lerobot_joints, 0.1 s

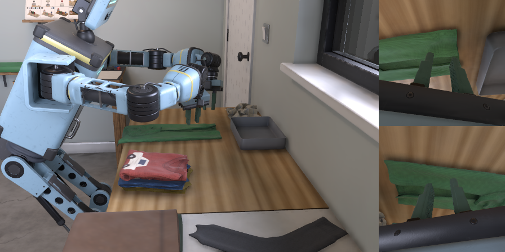R joints 114 33 -81 93 -85 84 -53, 537 -104 98, -4 26 -97, -92 -39 -6, 28. L joints 112 19 -76 64 -85 86 -69, 622 76 92, -7 -34 -94, 92 -38 7, 28. Torso joints 364. Base. Camera 444 -1473 602, 5 93 -36, 100 -6 0
{"right_j1.pos": 114.3, "right_j2.pos": 32.7, "right_j3.pos": -81.2, "right_j4.pos": 93.2, "right_j5.pos": -85.1, "right_j6.pos": 84.3, "right_j7.pos": -53.3, "right_grip.pos": 25, "left_j1.pos": 112.1, "left_j2.pos": 19.3, "left_j3.pos": -75.9, "left_j4.pos": 64.4, "left_j5.pos": -85.0, "left_j6.pos": 86.1, "left_j7.pos": -69.4, "left_grip.pos": 26, "t1.pos": 364.2, "forward.pos": 0.0, "left.pos": 0.0, "turn_left.pos": 0.0}

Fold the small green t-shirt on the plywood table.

{"right_j1.pos": 114.0, "right_j2.pos": 30.1, "right_j3.pos": -80.9, "right_j4.pos": 86.1, "right_j5.pos": -84.4, "right_j6.pos": 84.4, "right_j7.pos": -52.0, "right_grip.pos": 25, "left_j1.pos": 112.0, "left_j2.pos": 18.3, "left_j3.pos": -76.3, "left_j4.pos": 62.5, "left_j5.pos": -85.1, "left_j6.pos": 85.9, "left_j7.pos": -64.5, "left_grip.pos": 26, "t1.pos": 364.2, "forward.pos": -0.1, "left.pos": 0.0, "turn_left.pos": 0.0}
